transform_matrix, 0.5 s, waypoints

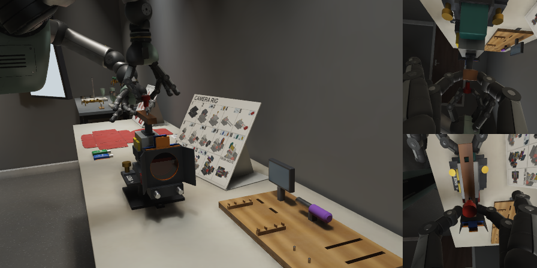R 391 -30 301, 0 -2 -100, 98 -18 0, 22, tips 0 -22 145, 23 79 145, 0 18 146, -23 89 140. L 410 75 237, -16 -87 -46, 98 -17 0, 19, tips 0 20 144, 23 -89 140, 0 -17 145, -23 -79 145. Base. Camera -4 -1038 406, 48 85 -21, 86 -50 -5
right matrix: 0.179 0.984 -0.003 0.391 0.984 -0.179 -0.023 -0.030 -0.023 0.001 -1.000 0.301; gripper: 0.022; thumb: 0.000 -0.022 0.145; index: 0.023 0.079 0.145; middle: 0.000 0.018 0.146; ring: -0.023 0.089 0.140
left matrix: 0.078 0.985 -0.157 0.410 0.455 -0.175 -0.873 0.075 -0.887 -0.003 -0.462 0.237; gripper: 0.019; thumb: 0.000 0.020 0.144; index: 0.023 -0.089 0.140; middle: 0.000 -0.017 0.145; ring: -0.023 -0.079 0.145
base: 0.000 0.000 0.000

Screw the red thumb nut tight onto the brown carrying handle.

right matrix: 0.179 0.984 -0.011 0.392 0.983 -0.179 -0.041 -0.031 -0.042 -0.003 -0.999 0.293; gripper: 0.008; thumb: 0.000 -0.012 0.142; middle: 0.000 0.003 0.141; ring: -0.023 0.090 0.140
left matrix: 0.078 0.985 -0.156 0.410 0.455 -0.174 -0.873 0.075 -0.887 -0.003 -0.462 0.237; gripper: 0.004; thumb: 0.000 -0.013 0.126; index: 0.023 -0.088 0.140; middle: 0.000 0.029 0.114
